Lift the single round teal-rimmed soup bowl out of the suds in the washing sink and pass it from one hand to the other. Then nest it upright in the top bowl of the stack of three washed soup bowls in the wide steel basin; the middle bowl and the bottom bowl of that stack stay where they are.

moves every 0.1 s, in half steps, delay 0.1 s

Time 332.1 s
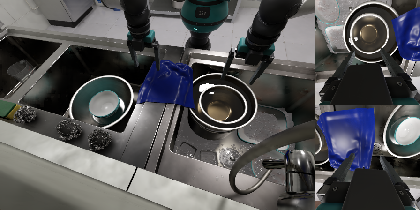C559 R484599353501600499405501531080e453556411 L564600330500600500405500530080e622549361

hold
R500496500 L500496500
R500484500e500482500 L500484500e500482500
R500466500e500466500 L500466500e500466500
R500454500e500456500 L500454500e500458500
R500448500e503454499 L500448500e498454499
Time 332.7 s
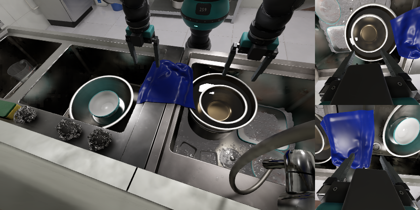C559 R484592353501600499405501531080e453550411 L564593330500600500405500530080e622543361

R500450500e503454499 L500450500e500454500
R500456500e500456500 L500456500e500456500
R500458500e500458500 L500460500e500458500
R500460500e500460500 L500460500e500460500
R500462500e500462500 L500462500e500460500
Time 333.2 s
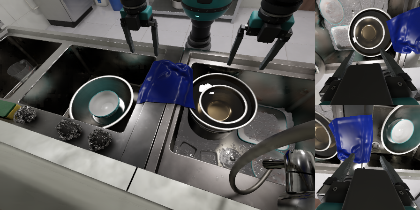C559 R484579353501600499405501531080e453537411 L564580330500600500405500530080e622531361

R500472500e497466501 L500472500e502464501
R500486500e497478501 L500486500e503478499
R500498500
hold
hold
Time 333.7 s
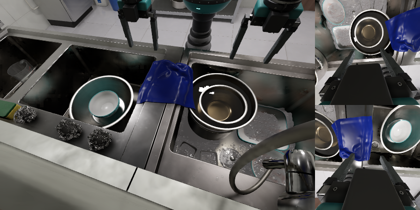C559 R484575353501600500405501531080e453533411 L564577330500600500405500530080e622526361

hold
hold
L498500499
L495504496497496501500
L490510493497492503500e497518495
L485518489497488503500e493536489
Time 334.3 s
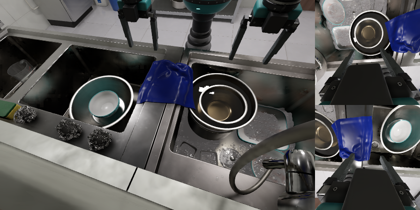C559 R484575353501600499405501531080e453533411 L563577329499600499404499528080e622528361

L481522486494484505500e490548486
L478526483493478508500e495552490
L479530481493472510500e496556492
L482530478494468513500e494564492
L487532475493464515500e496566499
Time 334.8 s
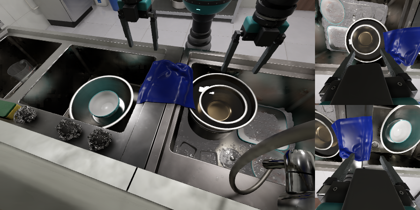C559 R484575353501600499405501531080e453533411 L557585324492599492400492505080e620543358

L493534475496460513500e497564501
L501532475496460513500e502566507
L506528475496462511500e503558509
L511526478499466510500e501548509
L511522485500470508500e503538509
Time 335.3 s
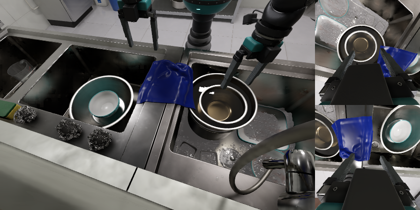C559 R484575353501600499405501531080e453533411 L558593317485598485407481469080e620559359

L512518489500478506500e503530509
L508510494499488502500e499516504
hold
hold
hold
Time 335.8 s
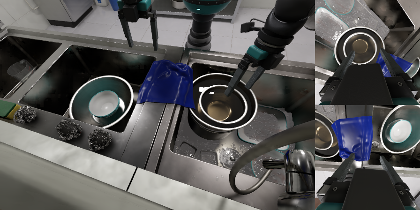C559 R484575353501600499405501531080e453533411 L560596316484597483411479459080e620563361

hold
L505506491499494502500
L510512482499486502500
L519518472497478501500
L524522464496472501500
L530528459496468501500
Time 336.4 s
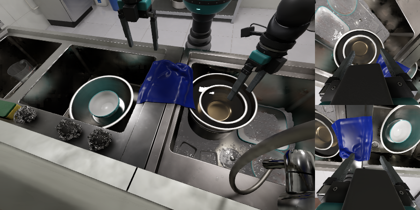C559 R484575353501600499405501531080e453533411 L563599311486597479417477449080e621564361

L533532456496466501500
L533534456495464503500
L531532455493464502500
L530534457494464500500
L530536459496464501500
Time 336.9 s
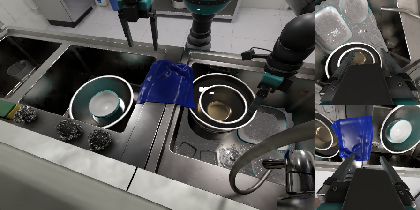C559 R484575353501600499405501531080e453533411 L572608299493596471439473426080e621567362

L530536459495464503500
L529536461495464503500
L527538462495464503500
L527540462493464502500
L526542464492464504500
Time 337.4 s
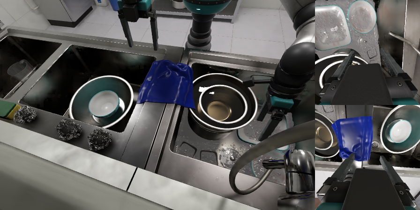C559 R484575353501600499405501531080e453533411 L580618288502594467468469410080e617570362

L524542464492466504460
L522544465492466506460
L523544467491466508460
L524546470491466508460
L522546471491466510460
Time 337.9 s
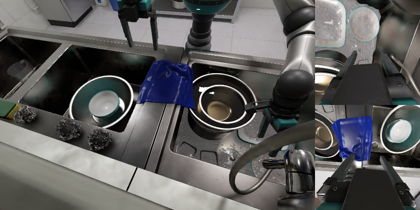C559 R484575353501600499405501531080e453533411 L587632278509592461505461408053e611573361

L521544473490466512467
L523544474488468511500
L524544478488468513500
L524542482487470515500
L526538485484472516500
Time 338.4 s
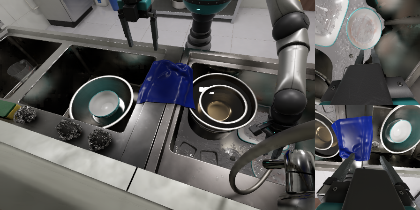C559 R484575353501600499405501531080e453533411 L593643272511589456534455418020e604576362

L526538489484472516500
L525532493484476516500
L522526496484480516500
L520518498488484513500
L515512500493490508500
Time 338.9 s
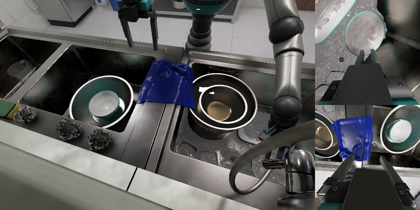C559 R484575353501600499405501531080e453533411 L600652270510584446559451435020e608582365

L506506500497496503500
hold
hold
hold
L496504511502504501500
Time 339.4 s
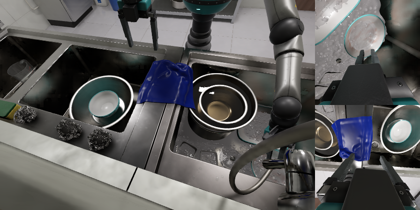C559 R484575353501600499405501531080e453533411 L602653270509583444562451438020e609582366

L493510523506510502500
L493518536510518501500
L488526544513524500500
L489532543512522502500e519518519
L491534535512520502500
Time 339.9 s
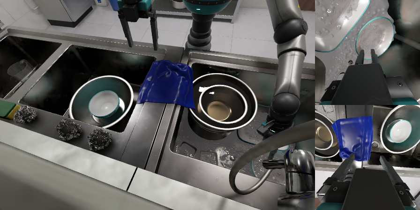C559 R484575353501600499405501531080e453533411 L599660280499588452550459423020e616586370

L491532522508514500500
L494528511504508499500
L495526503504506501500
L497522497
L497512497
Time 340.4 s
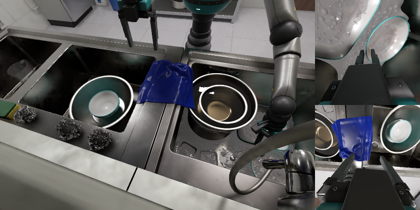C559 R484575353501600499405501531080e453533411 L597666282495590456544462419020e612587370

L499502497
hold
L502500501500500500480
hold
hold
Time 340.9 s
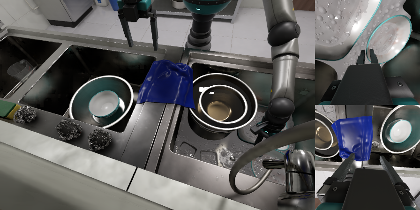C559 R484575353501600499405501531080e453533411 L597667282495590456544462419006e611587369

hold
L500502500
hold
R500500500
hold
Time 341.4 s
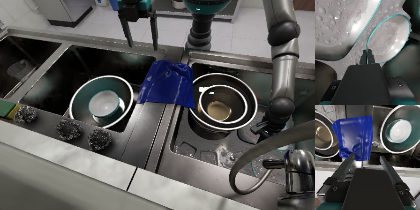C559 R484575353501600499405501531080e453533411 L597667282496589455544462419003e611587369

hold
L501488504
L501474509
L507460517498500499500
L512454529496502499500
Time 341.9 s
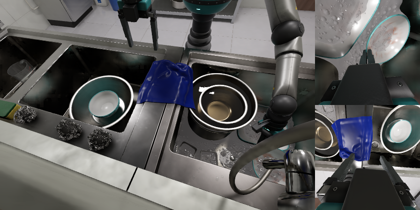C559 R484575353501600499405501531080e453533411 L598662284496590456544462419002e618587372

L520446542494502500500
L523444553
L523444560496500499500
L523446560494500498500
L519444560
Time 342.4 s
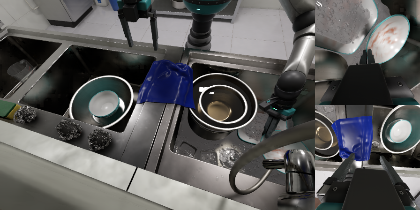C559 R484575353501600500405501531080e453533411 L604645300497587451543457421002e641582384

L515442559496500499500
L509440557499498497500
L502436555
L495432551501498498500
L489430549501498498500
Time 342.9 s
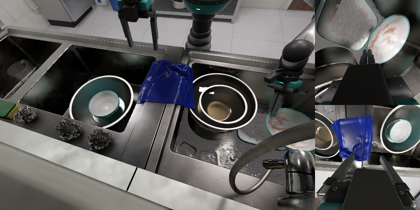C559 R484575353501600500405501531080e453533411 L605630314499587450544456422002e654570390

L479426546503500499500
L472420544503502497500
L462416542503510497500
L451416541504518499500
L447422534502526501500
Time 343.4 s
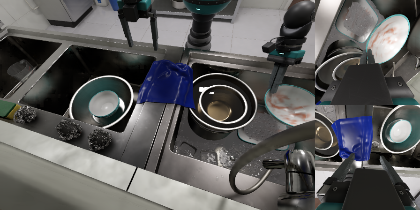C559 R484575353501600499405501531080e453533411 L596608327498589454538458417002e655563389

L446434525499534502500
R504500501499506497500 L446448519499538502500
R510500503495512494500 L450458514499536502500
R513498504492518491500 L453466510499536504500
R517498505493522489460 L455472511499538504500
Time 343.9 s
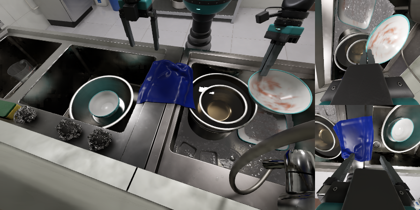C559 R487575354505600495409507541079e451533413 L581594333479589459505459409002e652563384

R519498506491526489460 L455478509499536502500
R519498506489528488460 L453480508497536501500
R521498507490528486462 L453482510497536503500
R521498507492528487500 L453484510497536503500
R519498506492528487500 L451486510497536501500
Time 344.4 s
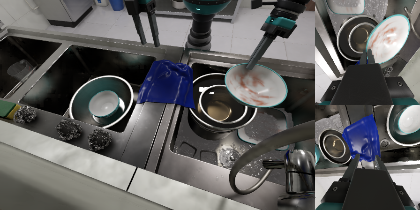C559 R492574356514598484425521562034e447535419 L568590335464588468474458413002e646566379

R519498506490528486500 L446486510497536501500
R519498506489528488500 L446488512500536500500
R519498506489528488500 L444490512500536500500
R517500505492526487500 L441492513497536501500
R515498505491524489500 L441494515498536499500
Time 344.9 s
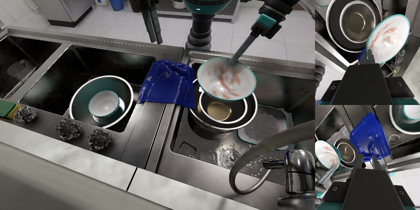C559 R497574357519594471444534576028e444537425 L554587338456588481449458425002e635569370

R513498504492518491500 L439494514498536499500
R508500502495512494500 L437494514497536501500
R504500501499506496500 L438496516497536501500
L439496514500534500500
R500500500500500500500 L443496514500532500500
